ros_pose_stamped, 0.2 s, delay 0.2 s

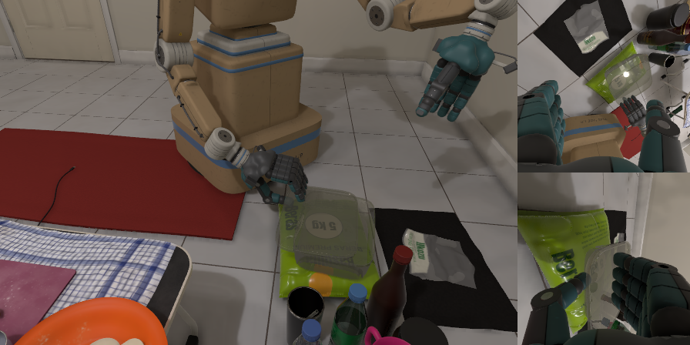R 493 -162 161, 64 55 -54, 41 35 84, 39, tips 0 -38 180, 43 27 182, 14 27 182, -14 27 182, -43 27 182. L 684 133 427, -11 -34 -93, 22 -93 31, 156, tips 0 97 180, 43 -93 183, 14 -93 183, -14 -93 183, -43 -93 183. Camera 1068 -721 788, -66 49 -57, 60 80 0
right_pose: {position: {x: 0.4928, y: -0.1621, z: 0.1608}, orientation: {x: 0.365, y: 0.797, z: 0.438, w: 0.199}}
right_gripper: {position: 0.0393}
right_thumb: {thumb_x: 0.0000, thumb_y: -0.0377, thumb_z: 0.1799}
right_index: {index_x: 0.0427, index_y: 0.0274, index_z: 0.1823}
right_middle: {middle_x: 0.0142, middle_y: 0.0274, middle_z: 0.1823}
right_ring: {ring_x: -0.0142, ring_y: 0.0274, ring_z: 0.1823}
right_little: {little_x: -0.0427, little_y: 0.0274, little_z: 0.1823}
left_pose: {position: {x: 0.6841, y: 0.1335, z: 0.4266}, orientation: {x: 0.979, y: 0.098, z: -0.071, w: 0.166}}
left_gripper: {position: 0.1564}
left_thumb: {thumb_x: 0.0000, thumb_y: 0.0965, thumb_z: 0.1803}
left_index: {index_x: 0.0427, index_y: -0.0933, index_z: 0.1835}
left_middle: {middle_x: 0.0142, middle_y: -0.0933, middle_z: 0.1835}
left_ring: {ring_x: -0.0142, ring_y: -0.0933, ring_z: 0.1835}
left_little: {little_x: -0.0427, little_y: -0.0933, little_z: 0.1835}

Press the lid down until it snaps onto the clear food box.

right_pose: {position: {x: 0.4730, y: -0.2154, z: 0.1606}, orientation: {x: 0.398, y: 0.833, z: 0.346, w: 0.164}}
right_gripper: {position: 0.0553}
right_thumb: {thumb_x: 0.0000, thumb_y: -0.0446, thumb_z: 0.1808}
right_index: {index_x: 0.0427, index_y: 0.0367, index_z: 0.1837}
right_middle: {middle_x: 0.0142, middle_y: 0.0367, middle_z: 0.1837}
right_ring: {ring_x: -0.0142, ring_y: 0.0367, ring_z: 0.1837}
right_little: {little_x: -0.0427, little_y: 0.0367, little_z: 0.1837}
left_pose: {position: {x: 0.6839, y: 0.1337, z: 0.4270}, orientation: {x: 0.979, y: 0.098, z: -0.071, w: 0.166}}
left_thumb: {thumb_x: 0.0000, thumb_y: 0.0966, thumb_z: 0.1802}
